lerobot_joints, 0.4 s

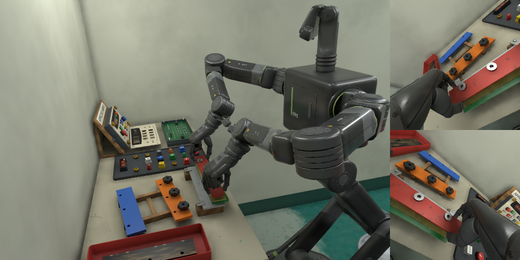R joints 107 44 -118 128 48 -70 98, 424 -145 87, 0 0 -100, 100 -2 0, 24, tips 15 20 124, 15 73 125, 6 45 63, -10 42 56, -22 41 51. L joints 95 36 -105 123 48 -78 95, 430 85 86, 0 0 -100, -100 2 0, 25, tips 15 -19 124, 15 -73 126, 6 -45 62, -10 -42 56, -22 -41 51. Torso joints 315. Base. Camera 653 870 637, -19 -90 -38, -97 23 -7
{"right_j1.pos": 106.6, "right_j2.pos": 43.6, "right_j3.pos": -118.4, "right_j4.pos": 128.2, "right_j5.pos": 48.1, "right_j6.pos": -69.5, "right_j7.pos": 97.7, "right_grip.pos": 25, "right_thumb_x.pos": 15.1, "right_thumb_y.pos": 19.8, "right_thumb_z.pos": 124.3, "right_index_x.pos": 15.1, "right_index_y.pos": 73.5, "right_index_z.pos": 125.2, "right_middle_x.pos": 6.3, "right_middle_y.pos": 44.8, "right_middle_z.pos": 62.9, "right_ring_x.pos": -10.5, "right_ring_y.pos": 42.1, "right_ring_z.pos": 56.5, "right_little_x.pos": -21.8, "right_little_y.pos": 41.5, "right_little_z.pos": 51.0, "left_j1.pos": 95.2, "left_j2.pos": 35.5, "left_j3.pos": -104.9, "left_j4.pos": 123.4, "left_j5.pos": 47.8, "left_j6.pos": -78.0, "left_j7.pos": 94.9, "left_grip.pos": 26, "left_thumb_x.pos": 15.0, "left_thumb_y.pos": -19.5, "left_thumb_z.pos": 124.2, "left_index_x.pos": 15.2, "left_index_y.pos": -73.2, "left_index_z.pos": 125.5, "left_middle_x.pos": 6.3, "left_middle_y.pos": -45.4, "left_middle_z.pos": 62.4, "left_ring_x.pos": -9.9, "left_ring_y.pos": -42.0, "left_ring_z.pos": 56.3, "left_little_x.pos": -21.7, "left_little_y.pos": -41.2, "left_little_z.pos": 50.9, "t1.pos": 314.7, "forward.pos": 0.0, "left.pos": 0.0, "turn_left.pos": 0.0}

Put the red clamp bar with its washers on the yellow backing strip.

{"right_j1.pos": 105.6, "right_j2.pos": 43.4, "right_j3.pos": -118.6, "right_j4.pos": 128.0, "right_j5.pos": 46.9, "right_j6.pos": -69.5, "right_j7.pos": 98.2, "right_grip.pos": 9, "right_thumb_x.pos": 16.2, "right_thumb_y.pos": 34.5, "right_thumb_z.pos": 121.1, "right_index_x.pos": 17.1, "right_index_y.pos": 60.0, "right_index_z.pos": 122.5, "right_middle_x.pos": 6.3, "right_middle_y.pos": 44.8, "right_middle_z.pos": 62.9, "right_ring_x.pos": -10.7, "right_ring_y.pos": 42.3, "right_ring_z.pos": 56.3, "right_little_x.pos": -21.4, "right_little_y.pos": 41.5, "right_little_z.pos": 50.9, "left_j1.pos": 94.3, "left_j2.pos": 35.5, "left_j3.pos": -105.3, "left_j4.pos": 123.3, "left_j5.pos": 46.7, "left_j6.pos": -77.8, "left_j7.pos": 95.2, "left_grip.pos": 10, "left_thumb_x.pos": 16.2, "left_thumb_y.pos": -34.1, "left_thumb_z.pos": 122.0, "left_index_x.pos": 16.3, "left_index_y.pos": -59.4, "left_index_z.pos": 123.0, "left_middle_x.pos": 6.3, "left_middle_y.pos": -44.6, "left_middle_z.pos": 62.9, "left_ring_x.pos": -10.0, "left_ring_y.pos": -42.6, "left_ring_z.pos": 55.7, "left_little_x.pos": -21.5, "left_little_y.pos": -41.7, "left_little_z.pos": 50.8, "t1.pos": 314.8, "forward.pos": 0.1, "left.pos": 0.0, "turn_left.pos": 0.0}
